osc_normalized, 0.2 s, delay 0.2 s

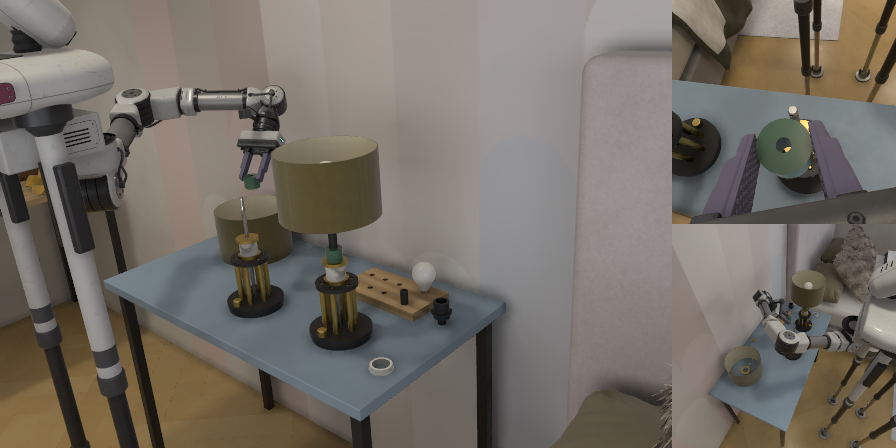R 615 -69 343, -66 -25 -71, -36 93 1, 39. Base. Camera -366 -1367 802, 65 67 -35, 69 -72 -8

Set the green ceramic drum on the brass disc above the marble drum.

[-0.126, -0.017, -0.028, 0.000, 0.000, 0.000, 0.48, 0.000, 0.000, 0.000]
